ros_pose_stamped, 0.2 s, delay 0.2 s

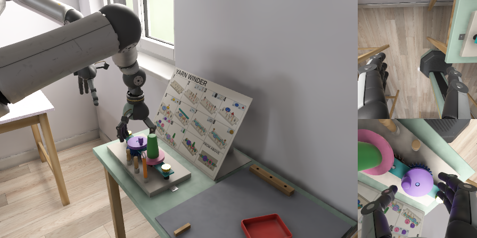R 521 57 884, -2 2 -100, -72 69 3, 88, tips 0 -54 145, 23 52 147, 0 52 147, -23 52 147. L 439 354 959, 0 0 -100, 0 -100 0, 126, tips 0 76 145, 23 -74 147, 0 -74 147, -23 -74 147. Base. Camera 215 -770 1422, 45 76 -47, 86 -51 -1
right_pose: {position: {x: 0.5207, y: 0.0565, z: 0.8842}, orientation: {x: 0.393, y: -0.920, z: -0.015, w: 0.007}}
right_gripper: {position: 0.0878}
right_thumb: {thumb_x: 0.0000, thumb_y: -0.0535, thumb_z: 0.1448}
right_index: {index_x: 0.0230, index_y: 0.0519, index_z: 0.1469}
right_middle: {middle_x: 0.0000, middle_y: 0.0519, middle_z: 0.1469}
right_ring: {ring_x: -0.0230, ring_y: 0.0519, ring_z: 0.1469}
left_pose: {position: {x: 0.4391, y: 0.3545, z: 0.9592}, orientation: {x: 1.000, y: 0.000, z: -0.001, w: 0.001}}
left_gripper: {position: 0.1261}
left_thumb: {thumb_x: 0.0000, thumb_y: 0.0757, thumb_z: 0.1449}
left_index: {index_x: 0.0230, index_y: -0.0741, index_z: 0.1465}
left_middle: {middle_x: 0.0000, middle_y: -0.0741, middle_z: 0.1465}
left_ring: {ring_x: -0.0230, ring_y: -0.0741, ring_z: 0.1465}
base: {forward: 0.0000, left: 0.0000, turn_left: 0.000}

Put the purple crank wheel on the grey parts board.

right_pose: {position: {x: 0.5206, y: 0.0563, z: 0.8696}, orientation: {x: 0.393, y: -0.920, z: -0.015, w: 0.006}}
right_gripper: {position: 0.0879}
right_thumb: {thumb_x: 0.0000, thumb_y: -0.0536, thumb_z: 0.1447}
right_index: {index_x: 0.0230, index_y: 0.0525, index_z: 0.1468}
right_middle: {middle_x: 0.0000, middle_y: 0.0525, middle_z: 0.1468}
right_ring: {ring_x: -0.0230, ring_y: 0.0525, ring_z: 0.1468}
left_pose: {position: {x: 0.4390, y: 0.3544, z: 0.9592}, orientation: {x: 1.000, y: 0.000, z: -0.001, w: 0.001}}
base: {forward: 0.0001, left: 0.0000, turn_left: 0.000}
